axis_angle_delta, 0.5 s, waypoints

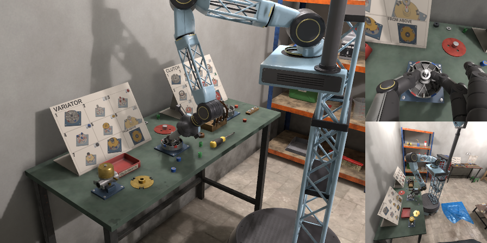R 546 218 61, 70 -20 -68, -23 -97 5, 19, tips 0 -24 175, 30 98 175, 0 18 178, -30 95 176. Camera -128 1570 832, 38 -82 -42, -91 -42 0

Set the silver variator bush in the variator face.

position: 0.0 0.0 0.0; rotation: 0.86 -0.52 -0.03 1.0; gripper: 2.8; thumb: 0.0 -0.6 0.0; index: 0.0 0.6 -0.3; middle: 0.0 0.6 0.0; ring: 0.0 0.7 -0.3
